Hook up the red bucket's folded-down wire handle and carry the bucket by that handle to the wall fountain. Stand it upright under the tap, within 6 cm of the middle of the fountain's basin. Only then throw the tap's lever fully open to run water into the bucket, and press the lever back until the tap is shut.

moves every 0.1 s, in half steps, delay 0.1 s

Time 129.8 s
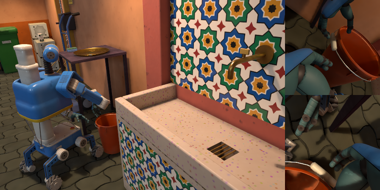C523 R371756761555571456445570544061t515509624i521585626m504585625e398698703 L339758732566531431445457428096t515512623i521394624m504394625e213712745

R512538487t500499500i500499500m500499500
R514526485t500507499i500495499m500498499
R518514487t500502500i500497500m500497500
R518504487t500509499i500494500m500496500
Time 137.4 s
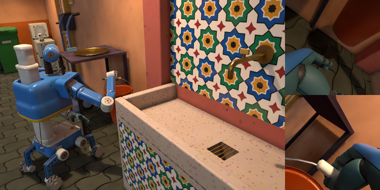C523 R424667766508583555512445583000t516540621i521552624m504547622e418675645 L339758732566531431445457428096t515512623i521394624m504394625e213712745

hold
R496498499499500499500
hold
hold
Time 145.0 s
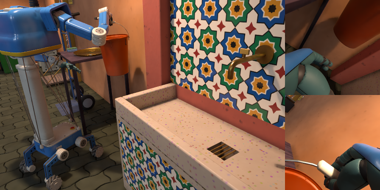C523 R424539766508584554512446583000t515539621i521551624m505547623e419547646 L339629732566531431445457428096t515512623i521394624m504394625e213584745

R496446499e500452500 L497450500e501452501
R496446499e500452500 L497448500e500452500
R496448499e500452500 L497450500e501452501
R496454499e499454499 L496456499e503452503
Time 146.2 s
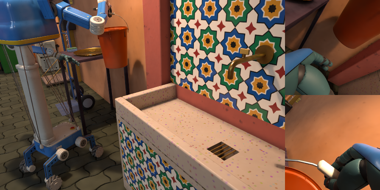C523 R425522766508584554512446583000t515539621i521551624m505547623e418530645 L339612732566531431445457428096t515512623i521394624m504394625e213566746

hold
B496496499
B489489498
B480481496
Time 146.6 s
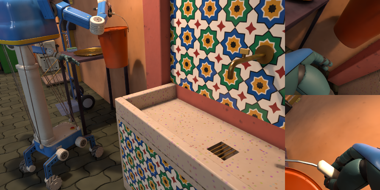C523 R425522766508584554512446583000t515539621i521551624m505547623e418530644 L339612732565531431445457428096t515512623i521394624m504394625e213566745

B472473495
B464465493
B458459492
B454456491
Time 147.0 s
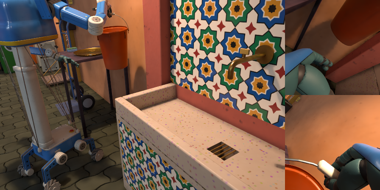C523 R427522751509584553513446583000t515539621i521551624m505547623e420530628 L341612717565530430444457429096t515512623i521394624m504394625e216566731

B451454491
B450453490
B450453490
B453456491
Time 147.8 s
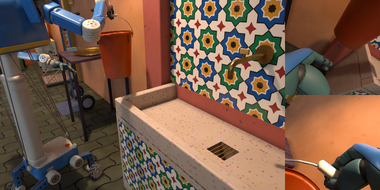C523 R438522689511584553517445582000t515539621i521551624m505547623e424530570 L351612661561531427440458432096t515512623i521394624m504394625e226566683

B486487497
B494494498
B499495499
B499490499
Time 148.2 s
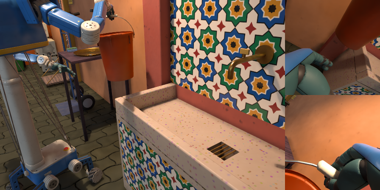C523 R440522678512584553518445582000t515539621i521551624m505547623e424530560 L352612651560532427440458432096t515512623i521394624m504394625e227566675

B497482498
B495475496
B494467495
B493461494
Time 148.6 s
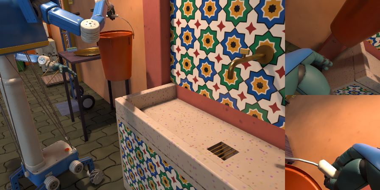C523 R442522676513584552518446582000t515539621i521551624m505547623e428530554 L355612648560530426439457433096t515512623i521394624m504394625e232566670

B492455494
Rt505524490 B490450493
B489444492
B489441491
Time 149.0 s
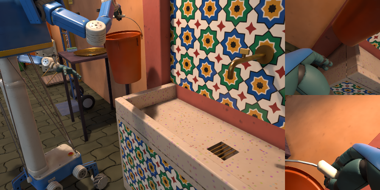C523 R457522658513584553520446582000t515539622i521551624m505547623e439530537 L368612632558531425438457434096t515512623i521394624m504394625e245567657

B488437490
B487432489
B486429489
B486427489
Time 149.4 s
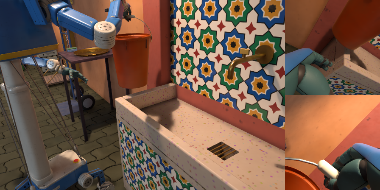C523 R474522633515584552522446581000t515539622i521550624m505547623e453530513 L385612610556531423436457436096t515512623i521394624m504394625e263566639

B486426489
B486425489
B485424489
B486426489
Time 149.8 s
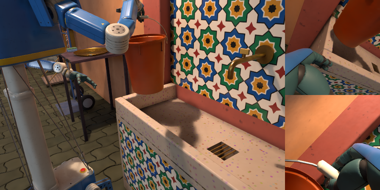C523 R495522603516584552525446580000t515539622i521550624m505547623e470530484 L406612583554531422434457438096t515512623i521394624m504394625e284566616

B486427489
B487430489
B487433489
B488436490
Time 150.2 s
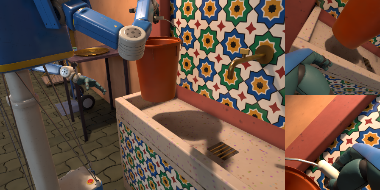C523 R515522573518584552527445579000t515539622i521550624m505547623e486530455 L425612555551531420432457440096t515512623i521394624m504394625e303566593

B488440491
B489445492
B491451493
B492457494
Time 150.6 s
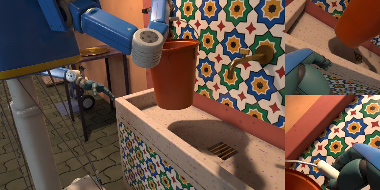C523 R530522547519584551530445578000t515539622i521550624m505547623e498530431 L439612532549531419431457442096t515512623i521394624m504394625e319566573

B493462494
B494469495
B496476496
B497484498
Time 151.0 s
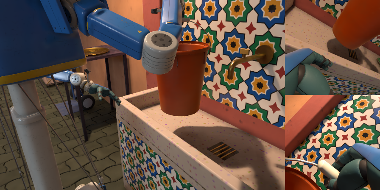C523 R540522530520584551531445578000t515539622i521550624m505547623e505530415 L449612517548531418430457443096t515512623i521394624m504394625e329566561

B498491499
hold
hold
hold
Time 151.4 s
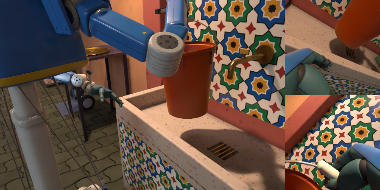C523 R542522526520584551531445578000t515539622i521550624m505547623e508530411 L451612513547531418429457443096t515512623i521394624m504394625e332566557

hold
hold
hold
hold
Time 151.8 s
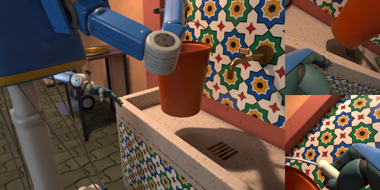C523 R541522527521584550531446578000t516539622i521550624m505547623e507530410 L450612514547531418429457443096t515512623i521394624m504394625e332566557

hold
hold
hold
R496504502500506500500
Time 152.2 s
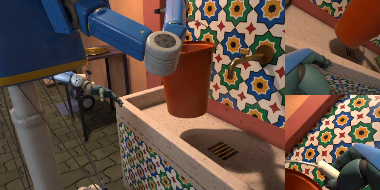C523 R542522526520584551531445578000t515539622i521550624m505547623e507530410 L451612513547531418429457443096t515512623i521394624m504394625e332566556

R501516501500514500500
R507532501501524501500
R511542503501530501500
R514552505501536501500t503524490i498475486
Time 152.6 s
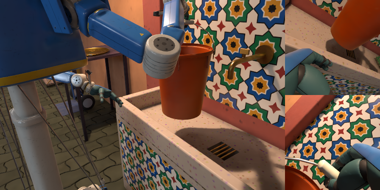C523 R543526526524584549537445575000t515539622i521550624m505547623e506533411 L451612513547531418429457443096t515512623i521394624m504394625e332566556

R514558505501542501500
R516558507503544500500
R514558505503544500500
R516560507500542500500
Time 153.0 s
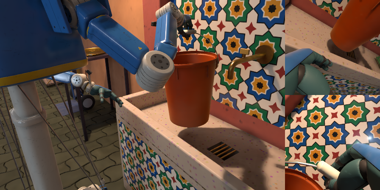C523 R547537527534584543556445562000t514539622i521550624m505547623e501546418 L451612513547531418429457443096t515512623i521394624m504394625e332566556

R517560505500542500500
R520560502501542501500
R523556497501542501500
R532544475500536500500
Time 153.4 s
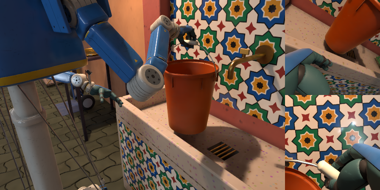C523 R552550528544584533571446544000t514539622i521550624m505547623e493559428 L451612513547531418429457443096t515512623i521394624m504394625e332566556

R540528452500528500500
R549512428500520500500
R552502417500512500500e496486449
R553496412500508497500t505525490e501476441
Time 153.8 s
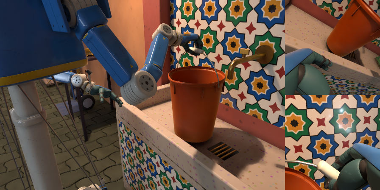C523 R560557521549584524579446528000t514539622i521550624m505547623e488563430 L451612514547531418429457443096t515512623i521394624m504394625e332566556

R552494414500508497500
R552494417500508500500
R547494421500508500500
R542494430
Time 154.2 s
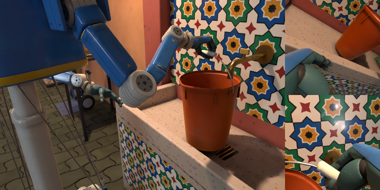C523 R570558504550584521580446524000t514539622i521550624m505547623e488559419 L451612513547531418429457443096t515512623i521394624m504394625e332566556

R537496438499504499500
R531494447
R527498451500502500500e499480469
R520496461e499482475
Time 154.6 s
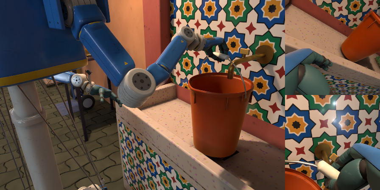C523 R579558492551584519581446522000t515539622i521550624m505547623e487555412 L451612513547531418429457443096t515512623i521394624m504394625e332566556

R515496473e501486482
R505494486e500494492
Re500498497
hold
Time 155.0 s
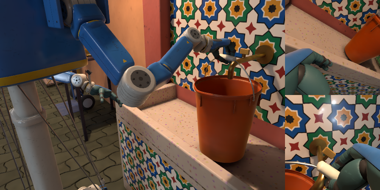C523 R583558486551584519581446522000t515539622i521550624m505547623e487553408 L451612513547531418429457443096t515512623i521394624m504394625e332566556

hold
hold
hold
hold
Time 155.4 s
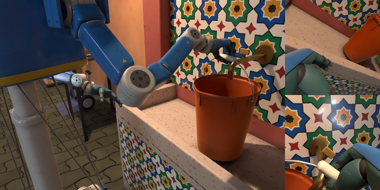C523 R583558486551584519581446522000t515539622i521550624m505547623e487553408 L451612513547531418429457443096t515512623i521394624m504394625e332566556

R493492502t506525489
hold
hold
hold
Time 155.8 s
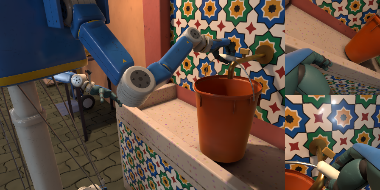C523 R583558486551584519581446522000t515539622i521550624m505547623e487553408 L451612513547531418429457443096t515512623i521394624m504394625e332566556

R497494500
R497500500
R497504500
R494508500
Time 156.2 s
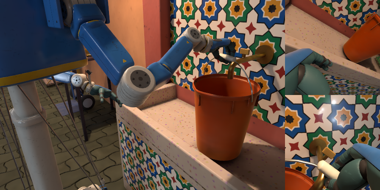C523 R583558486551584519581446522000t515539622i521550624m505547623e487553408 L451612513547531418429457443096t515512623i521394624m504394625e332566556

R494506500
R494506500
R494506500
R496508499
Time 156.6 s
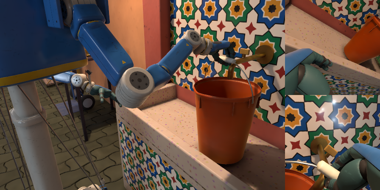C523 R583560486551584519581446522000t515539622i521550624m505547623e486554409 L451612513547531418429457443096t515512623i521394624m504394625e332566556

R496508499
R497506500
R496506502
R496508502
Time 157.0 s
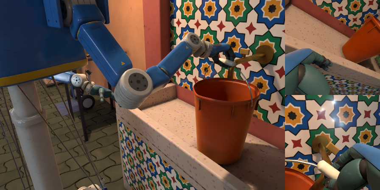C523 R583563486551584519581446522000t515539622i521550624m505547623e485555409 L451612513547531418429457443096t515512623i521394624m504394625e332566556

R496494499
hold
hold
hold
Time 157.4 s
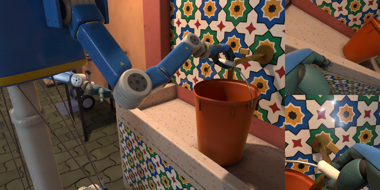C523 R583563486551584519581446522000t515539622i521550624m505547623e485555409 L451612513547531418429457443096t515512623i521394624m504394625e332566556

hold
hold
R494494500
hold
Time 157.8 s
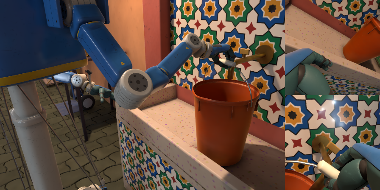C523 R583564486551584519581446522000t515539622i521550624m505547623e485555409 L451612513547531418429457443096t515512623i521394624m504394625e332566556

hold
Rt505523490i498477487m500498498
R496498502t502511496i499489495m500499499
R493500499t500499500i500500501m500501500
R480502495499498499500t500498500i500502500m500502500
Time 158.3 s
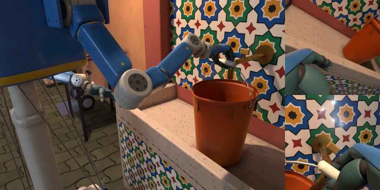C523 R583564486551584519581446521000t515539622i521550624m505547622e485555409 L451612513547531418429457443096t515512623i521394624m504394625e332566556

R467504488498498496500t500496500i500503499m500505500
R453504483498496493500t500488501i500514500m500517502
R444504477498496493500t500482502i500521501m500522503
R439506478498494493500t500488501m500518502
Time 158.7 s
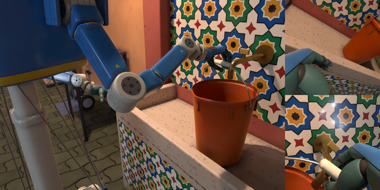C523 R577565484553582520579443523014t515530623i521560624m505558623e480557407 L451612513547531418429457443096t515512623i521394624m504394625e332566556

R439510478498496493500t500498501i500505501m499507501
R440514479498496490500t500490501i500511501m499513501
R441520477501498487500t500487500i500514500m500515500
R444530480504498484500t500488500
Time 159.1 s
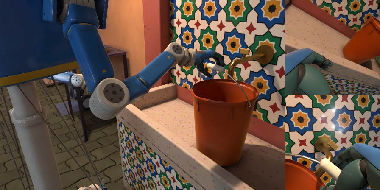C523 R567567480556580520576440526037t515521624i521573626m504573625e468558401 L451612513547531418429457443096t515512623i521394624m504394625e332566556

R449538482505498483500m500506500
R454544487504500487500i500502500e411528518
R462548488503500491500
R467548491503500494500
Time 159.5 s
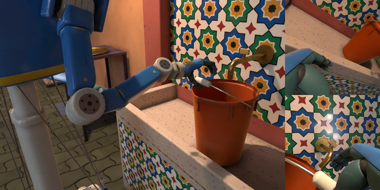C523 R557575476564573523569432525062t515508624i521585625m504585625e450564402 L451612513547531418429458443096t515512623i521394624m504394625e332566556

R469546489
R466540490500500500500
R463534487
R463526487497500506500t500492501
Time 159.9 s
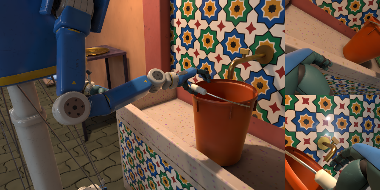C523 R551582474566572524567430524053t515517624i521585625m504586626e438567406 L450612513547531418429458443096t515512623i521394624m504394625e332566556

R469516487496500507500t500487501
R484510491t500483501
R496508493t500482500
Rt499482500
